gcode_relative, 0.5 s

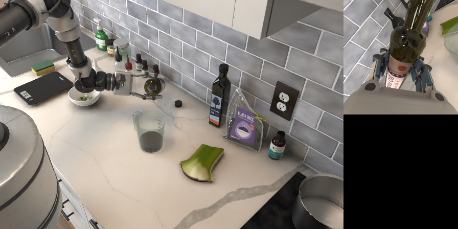R 630 -55 1074, 69 -69 -22, -49 -23 -84, 60. Camera -92 -678 1738, 61 47 -64, 61 -79 0

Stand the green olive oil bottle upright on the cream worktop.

G91 G1 X7.0 Y-23.7 Z25.8 A-12.0 B16.3 C-2.4 S49.6
